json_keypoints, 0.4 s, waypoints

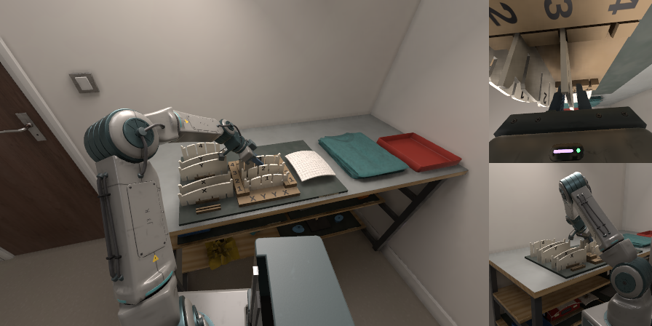R -173 -554 88, -65 -13 -75, 19 -98 0, 22. Base. Head -93 39. Camera -80 64 592, -3 -77 -63, -100 5 0
{"arm": {"points": [-95.1, -538.7, 178.1, -177.3, -533.5, 88.4, -169.5, -574.3, 88.5]}, "base": [0.0, 0.0, 0.000], "head": [-1.616, 0.686]}

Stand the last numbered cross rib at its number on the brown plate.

{"arm": {"points": [-95.2, -539.0, 198.1, -177.4, -533.7, 108.4, -169.5, -574.5, 108.5]}}
